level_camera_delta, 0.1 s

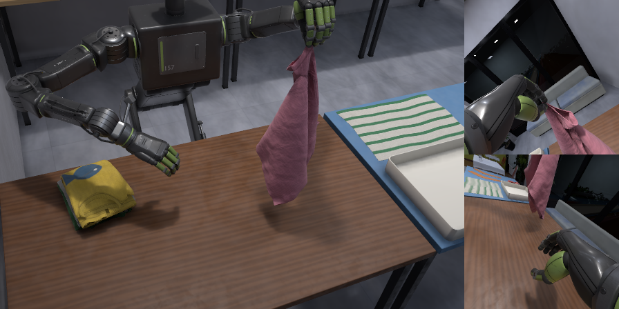R -136 968 1007, 30 93 23, 90 -20 -38, 44, tips 15 17 125, 21 76 126, 4 76 125, -13 77 121, -27 79 109. L 213 549 998, 14 87 -47, -25 50 83, 0, tips 15 -43 122, 21 -56 125, 4 -55 124, -12 -52 121, -28 -54 110. Base. Camera 1138, 4 68 74, 100 -6 0

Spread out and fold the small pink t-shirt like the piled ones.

R506495502507514497499t500501500i500500500m500500500r500500500l500499500 L501499498499498499500t501496498i500504498m500501500r500499500l500500500 B500500500
